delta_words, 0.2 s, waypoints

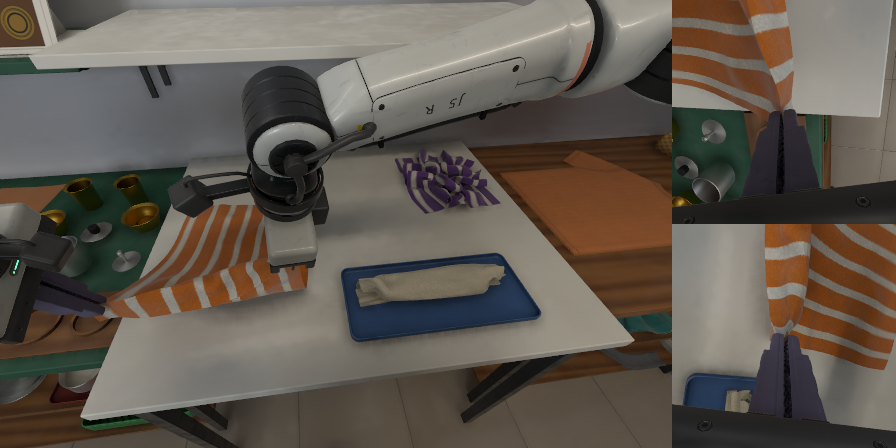R -79 342 272, -17 95 27, -21 -30 93, 2. L -340 359 200, -11 95 29, 19 30 -93, 2. Base. Head -10 45. Camera 1280, 0 71 71, 100 0 0

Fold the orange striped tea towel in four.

R up 22 close 2 L up 22 close 2 E500500
